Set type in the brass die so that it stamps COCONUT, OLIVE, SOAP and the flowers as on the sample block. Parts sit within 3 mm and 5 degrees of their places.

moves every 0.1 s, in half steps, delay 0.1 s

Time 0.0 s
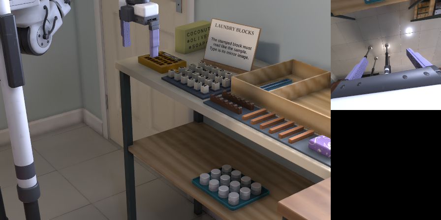C525 R485619594500600501564500423110e450573675

hold
B503503500
B511509500
B522519500
B533528500
B540535500
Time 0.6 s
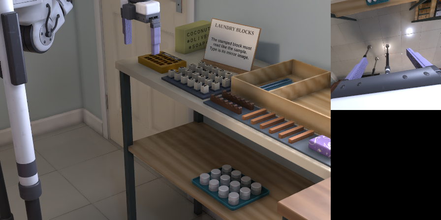C525 R486619601500600501564501423110e451573680

B544538500
B544538500
B541535500
B535529501
B526521501
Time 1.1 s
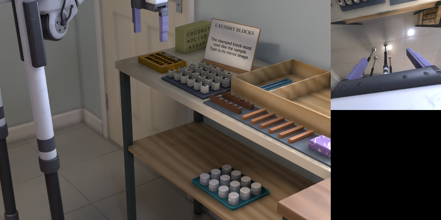C525 R491619630500600501564500423110e455573708

B514512500
hold
hold
hold
hold
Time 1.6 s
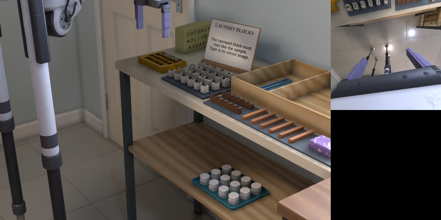C525 R492619636500600501564500423110e457573717

hold
hold
hold
R505502507500500500460
R509506516500500500460
R517514532500500500460
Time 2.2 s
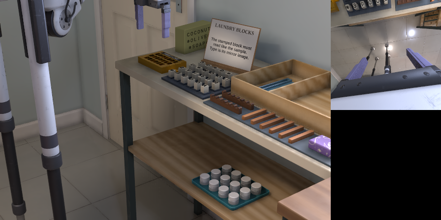C525 R492619636500600501564500423110e456574717

R524520545500502500500
R535526563
R544532579500502500460
R551540593500504500460
R556544600501504499460
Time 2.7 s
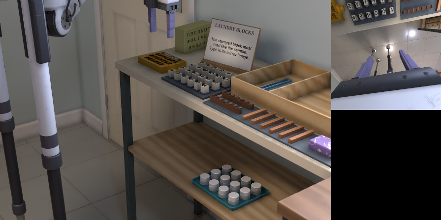C525 R499625649500600501563500423070e451582723

R559548606501504499460
R559550606501502499471
R557550607501502499500
R559550606501504499500
R560550607
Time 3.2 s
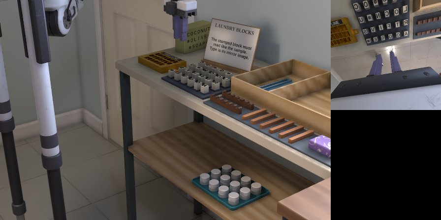C525 R513637676500600500561500421023e444594729

R559550606501504499500
R557550601
R552550595500502497500
R546550581501502499500
R536548564501502499500
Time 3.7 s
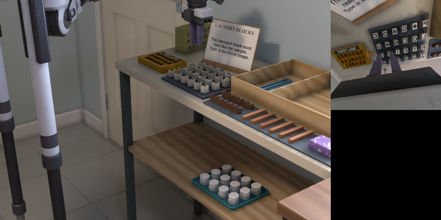C525 R527650701500600500559500419023e443602731

R528542544501502499500
R519534530
R511528515
R505524507
R501516501
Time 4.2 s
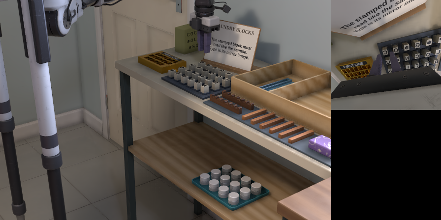C525 R533660712500600500558500418023e446607730

R500508500
R500504497
hold
hold
hold
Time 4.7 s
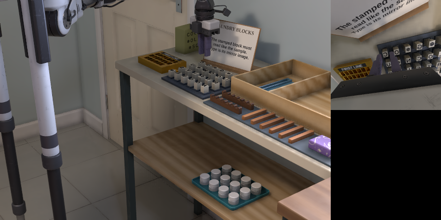C525 R533662712500600500558500418023e446608730

R493502499
R486506498
R486514498
R493520499
R500528500
R501530501
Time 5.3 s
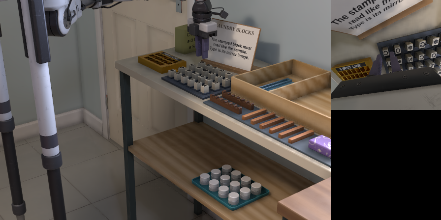C525 R531665712500600500558500418023e443610731

R500526500
R500520500
R500512500
hold
hold
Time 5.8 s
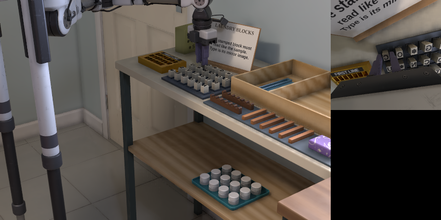C525 R531671712500600500558500418023e444612731

R500498500500500500477
hold
R500500500
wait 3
R500496500
R500478500
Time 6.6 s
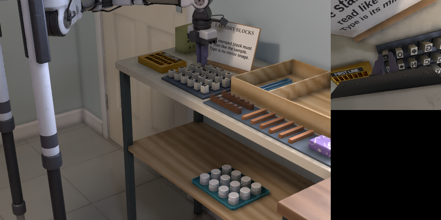C525 R531671712500600500558500418015e443612731

R497456500
R486446507
R470452513
R448472523
R430490531
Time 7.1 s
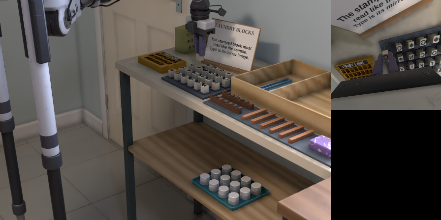C525 R528661713500600500558500418015e441608732

R420504536
R421510535
R436516527
R456516520
R478510510
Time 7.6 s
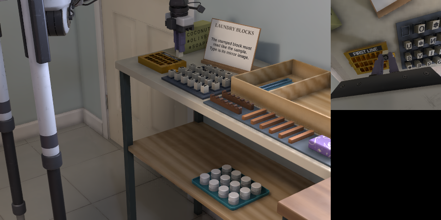C525 R510662721501600500558500418015e422608735

R492504503
hold
hold
R501508499
R503518497500498500500
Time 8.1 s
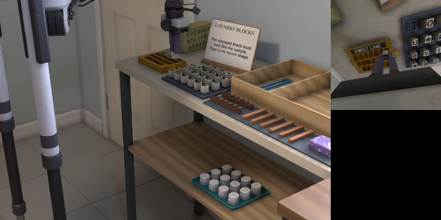C525 R507663722500600500558500418015e419609735

R503524497
R501522499
R500524500
R497526500
R500520500e497516500
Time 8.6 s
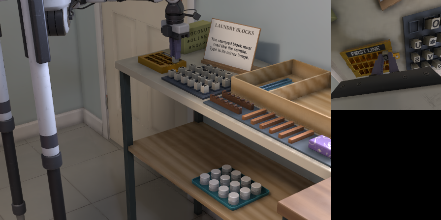C525 R508669722500600500559500419015e419611735

R500506500e501512499
hold
hold
R500504500500500500510
R500500500500500500508
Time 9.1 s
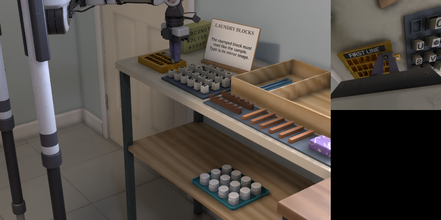C525 R507671722500600500559500419015e419613735

hold
hold
R500496500
R500482500
R501468499
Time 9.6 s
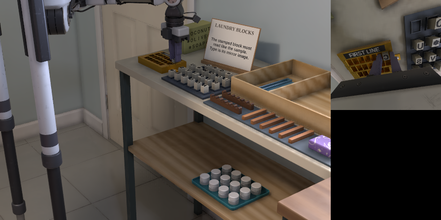C525 R507670722500600500559500419023e419613735

R508462491
R517466478
R536478457
R551492436
R562500421
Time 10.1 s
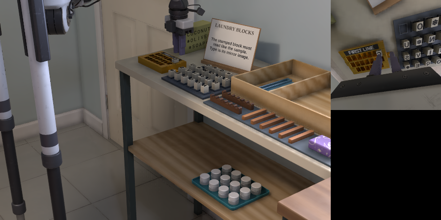C525 R512662716500600500559500419023e423609735

R567502412
R570500409
R571502411499502499500
R566506417e586508472
R558512426e577512467
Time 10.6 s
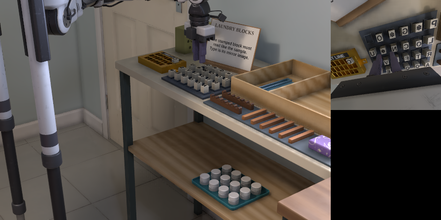C525 R530663694500600500558500418023e445608730

R543516445500500500500e558512474
R528516466
R513512485
hold
hold
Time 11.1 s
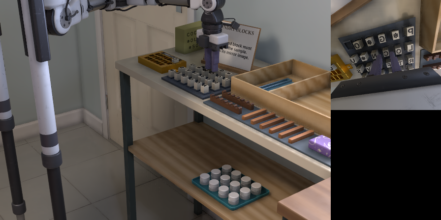C525 R538666684500600500558500419023e458610725

hold
R500510500
R501520501
R501524501
R501520501
hold
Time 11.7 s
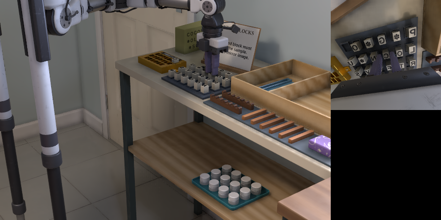C525 R538670684500600500558500418023e458612725

R500504500
hold
R500500500500500500477
hold
hold
hold
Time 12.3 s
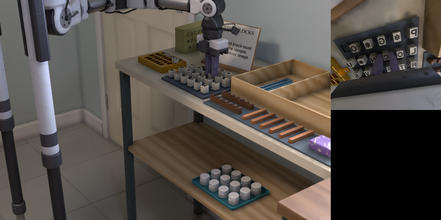C525 R538671684500600500558500418016e458612725

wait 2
R500488500
R500466500
R496448504
R489446512
R478460528
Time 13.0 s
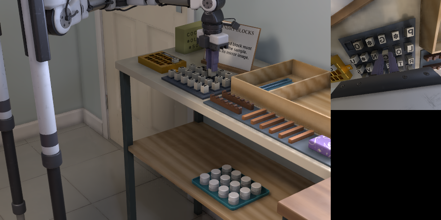C525 R538665684500600500558500418015e458609725

R463482548
R446496567
R436500582
R429500589
R426500592e407510524
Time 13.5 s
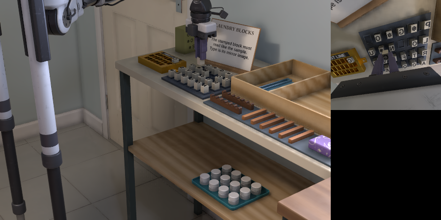C525 R528660697500600500558500418015e444607731

R428502594
R428504594
R432506586
R439506575
R454510558
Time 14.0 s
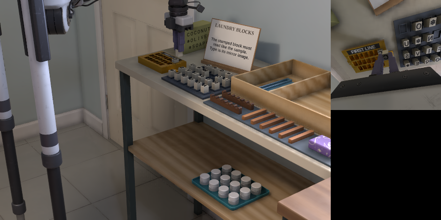C525 R509660720500600500558499418015e421609735

R470514540
R483512522
R494506510
hold
hold
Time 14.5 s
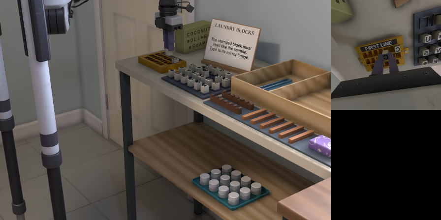C525 R502663729500600500558500418015e412610735

hold
R499510499
R499520499
R497524500
R500522500
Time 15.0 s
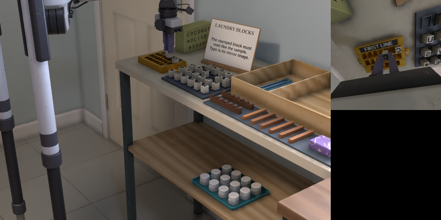C525 R502665729500600500558500418015e412610735

R500524500
R500526500500500500510
R500518500500500500508
R500508500
hold
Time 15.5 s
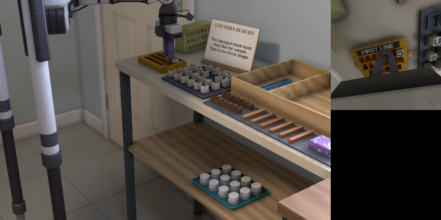C525 R502671729500600500558500418015e412613735

hold
hold
R500496500
R500482500
R501468499
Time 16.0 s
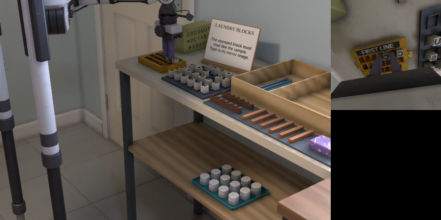C525 R501670729500600500558500418023e412613735

R508462491
R517464478
R537478455e543496500
R551492436
R566500419
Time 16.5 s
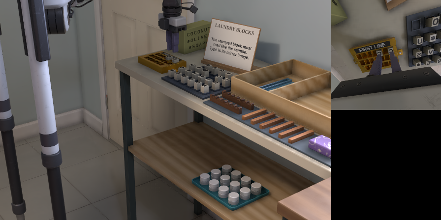C525 R507662723500600500558500418023e416610735

R571500414
R574500411
R571502411
R569506417
R561512425
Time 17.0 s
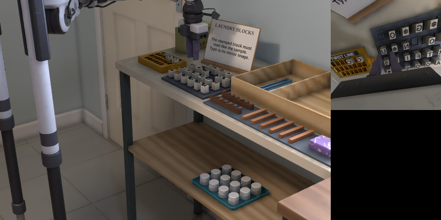C525 R525663701500600500558500418023e438609732

R546516445
R529516464
R513510485
hold
hold
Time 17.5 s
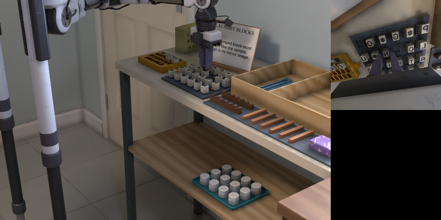C525 R533666691500600500558500419023e452610728

hold
R499510499e500512500
R499520499e501520499
R499526499e501520499
R500518500e501508499
R499514499
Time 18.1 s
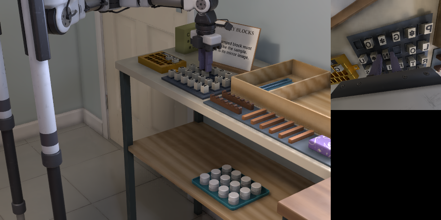C525 R533670691500600500558500418023e451613728

hold
hold
R500500500500500500477
hold
hold
hold
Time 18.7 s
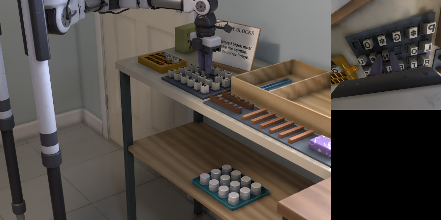C525 R533671691500600500558500418016e451613728

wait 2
R500496500
R500476500
R499456501
R492446509
R484452521
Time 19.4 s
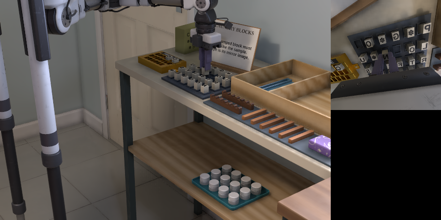C525 R533666691500600500558500418015e451611728

R470470540
R455488559
R441500576
R432502586
R426500592
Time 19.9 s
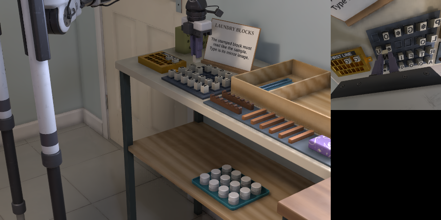C525 R524660702500600500558500418015e440608732

R426500592
R428502594e413506508
R429504592e417508504
R434506583
R446508570
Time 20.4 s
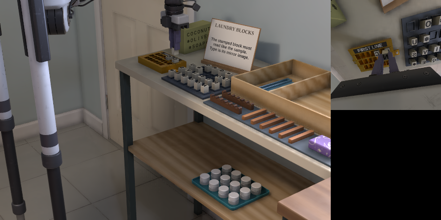C525 R505660726500600499558499418015e417609735

R462512549
R475514531
R488510513
hold
R500500500
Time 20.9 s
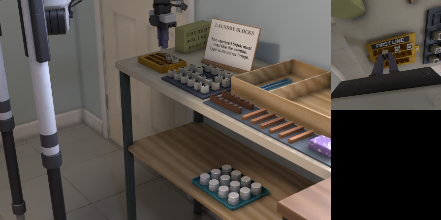C525 R496663737500600499558500418015e407610735

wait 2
R500510500
R499518499501500499500
R499524499
R499524499
R501526499
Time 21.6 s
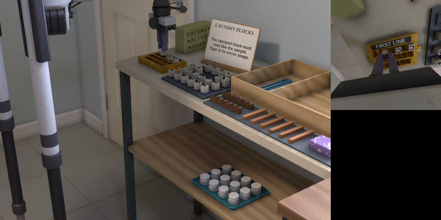C525 R496666737500600500558500418015e406611735

R500526500500500500510
R500518500500500500508
hold
hold
R500496500
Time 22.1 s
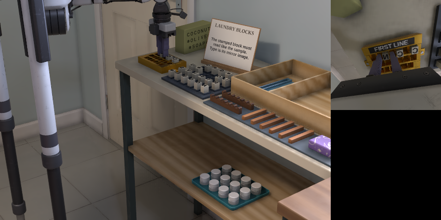C525 R496671737500600500558500418025e406614734

R500482500
R501468499
R505462491
R511464478e517488502
R524478455e533496502
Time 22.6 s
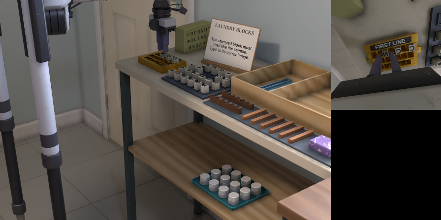C525 R496665736501600500558500418023e406611735

R537492434
R551500412
R559500394
R565500384
R565500381
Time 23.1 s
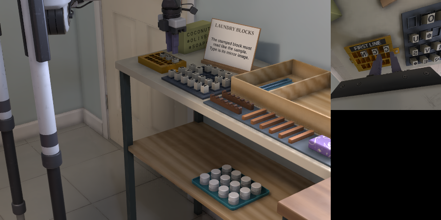C525 R507663718501600500558500418023e419610735

R566500380499500501500e605506484
R565502381
R567504383
R564504388
R555506402
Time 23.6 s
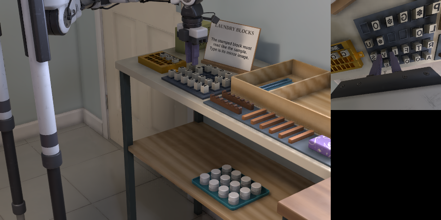C525 R524663688500600500558500419023e445610730

R545510419
R531514444
R519514466
R510510485
hold
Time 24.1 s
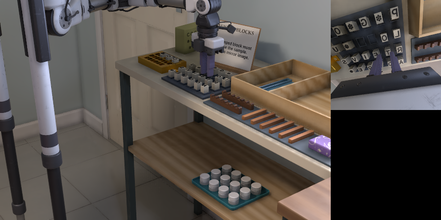C525 R534666670500600500558500418023e462610723

hold
hold
R500510500
R501520501
R501524501
R501520501500500500477
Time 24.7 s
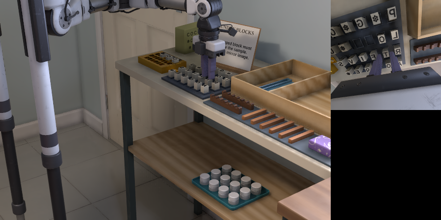C525 R535668670500600500558500418023e462612722

hold
hold
hold
hold
hold
